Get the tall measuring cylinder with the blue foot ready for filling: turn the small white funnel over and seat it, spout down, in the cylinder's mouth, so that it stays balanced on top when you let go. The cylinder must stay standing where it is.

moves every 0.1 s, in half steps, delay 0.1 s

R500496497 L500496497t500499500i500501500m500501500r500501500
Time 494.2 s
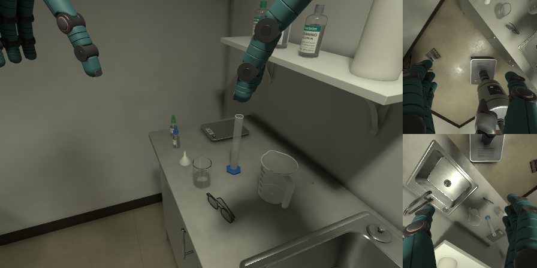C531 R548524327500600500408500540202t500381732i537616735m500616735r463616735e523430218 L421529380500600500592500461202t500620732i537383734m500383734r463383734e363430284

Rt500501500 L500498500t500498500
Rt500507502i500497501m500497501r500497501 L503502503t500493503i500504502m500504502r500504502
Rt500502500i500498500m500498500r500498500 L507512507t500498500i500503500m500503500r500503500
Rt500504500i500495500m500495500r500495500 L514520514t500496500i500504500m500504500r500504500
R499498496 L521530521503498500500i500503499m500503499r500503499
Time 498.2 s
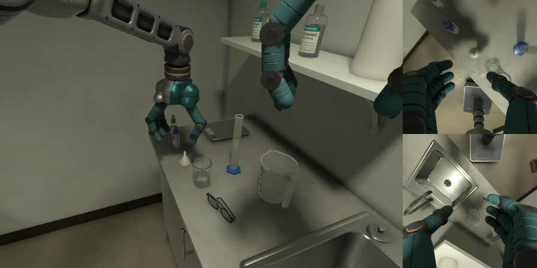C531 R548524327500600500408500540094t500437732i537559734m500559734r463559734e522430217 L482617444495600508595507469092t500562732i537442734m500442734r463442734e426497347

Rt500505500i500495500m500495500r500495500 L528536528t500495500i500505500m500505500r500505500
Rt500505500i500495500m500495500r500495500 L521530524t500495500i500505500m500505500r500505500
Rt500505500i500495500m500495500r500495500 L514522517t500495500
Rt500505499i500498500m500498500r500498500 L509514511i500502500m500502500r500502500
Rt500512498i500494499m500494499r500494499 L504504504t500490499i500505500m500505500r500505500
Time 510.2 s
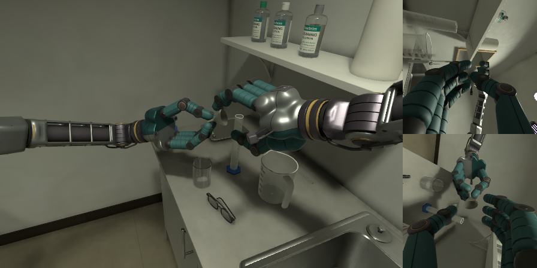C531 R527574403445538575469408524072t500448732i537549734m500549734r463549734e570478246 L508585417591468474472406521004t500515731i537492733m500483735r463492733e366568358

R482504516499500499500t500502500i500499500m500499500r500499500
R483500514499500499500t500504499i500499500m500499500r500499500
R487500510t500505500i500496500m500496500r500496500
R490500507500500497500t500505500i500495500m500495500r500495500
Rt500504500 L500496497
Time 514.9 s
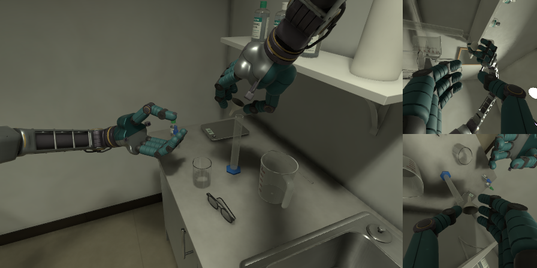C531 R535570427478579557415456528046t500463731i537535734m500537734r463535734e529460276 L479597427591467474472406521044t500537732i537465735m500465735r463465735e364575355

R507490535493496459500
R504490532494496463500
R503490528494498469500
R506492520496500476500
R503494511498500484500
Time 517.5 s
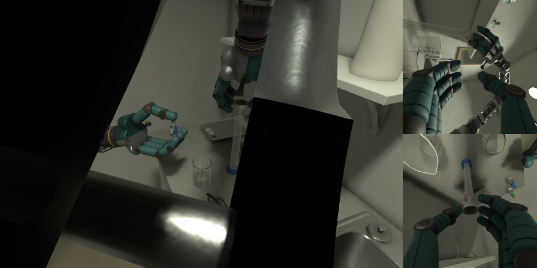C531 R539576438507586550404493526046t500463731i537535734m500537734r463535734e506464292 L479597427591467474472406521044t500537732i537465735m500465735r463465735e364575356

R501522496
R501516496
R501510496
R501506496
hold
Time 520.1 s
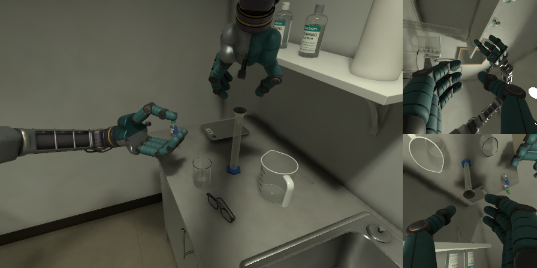C531 R537559430507586551404493525081t500444732i537554734m500554735r463554734e506453281 L479597426591467473472406521044t500537732i537465735m500465735r463465735e364575356

hold
R501496496
hold
hold
hold
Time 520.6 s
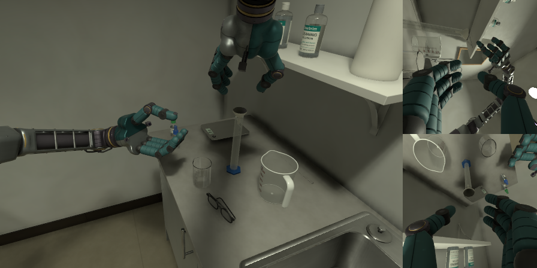C531 R537556429507586551404493526082t500443732i537554734m500554735r463554734e504451280 L479597427591467474472406521044t500537732i537465735m500465735r463465735e364575356

hold
hold
hold
hold
hold
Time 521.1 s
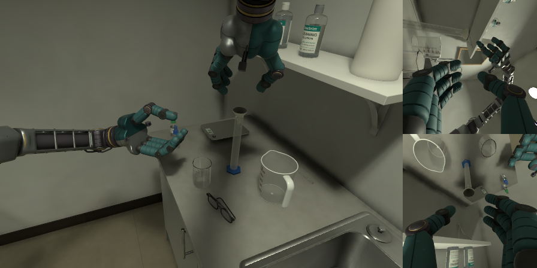C531 R537556429507586551404493526082t500443732i537554734m500554735r463554734e504451280 L479597426591467474472406521044t500537732i537465735m500465735r463465735e364575356

hold
hold
hold
hold
hold
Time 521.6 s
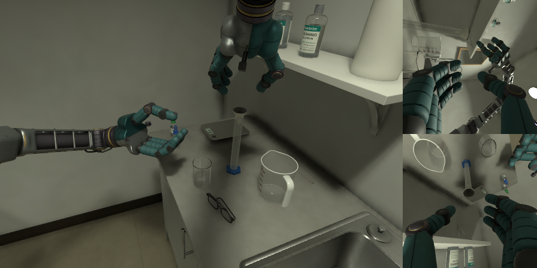C531 R537556429507586551404493526082t500443732i537554734m500554735r463554734e504451280 L479597426591467474472406521044t500537732i537465735m500465735r463465735e364575356

done
